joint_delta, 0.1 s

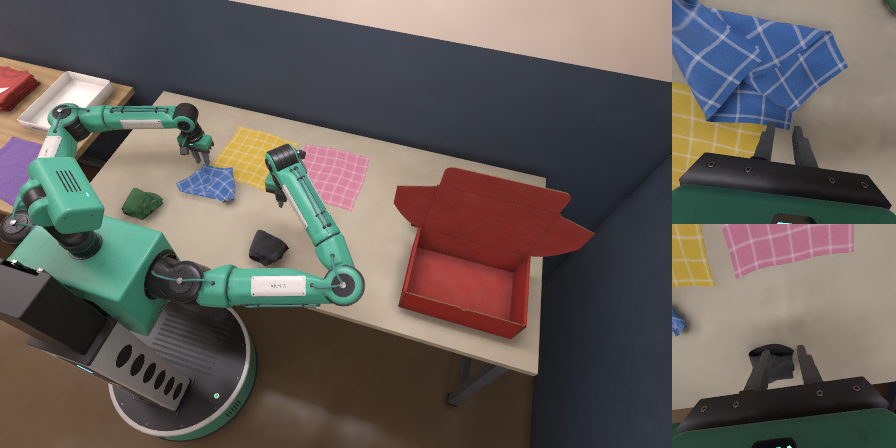R joints 110 77 -84 123 108 -108 49, 418 -385 972, 0 1 -100, 1 -100 -1, 38. L joints 96 21 -91 93 96 -90 -105, 583 27 856, -2 -1 -100, -5 100 -1, 25. Torso joints 463. Base. Camera -249 -738 2019, 52 15 -84, 30 -95 1

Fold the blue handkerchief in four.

R500500500500500500501500 L494499499503495506504500 B500500500
